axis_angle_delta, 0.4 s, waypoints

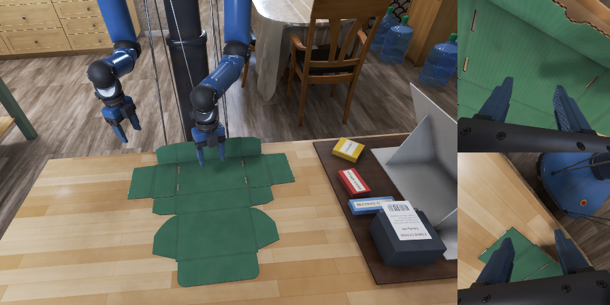R 336 -188 122, 0 8 -100, -87 48 4, 60. L 438 90 69, 10 2 -99, -34 94 -2, 60. Base. Camera 1108 142 705, -74 1 -67, 5 100 -4

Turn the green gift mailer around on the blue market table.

right position: 0.0 0.0 0.0; rotation: 0.08 -0.07 -0.99 0.2
left position: -4.2 -2.2 2.7; rotation: -0.06 0.05 1.00 42.9
base: 0.0 0.0 0.0
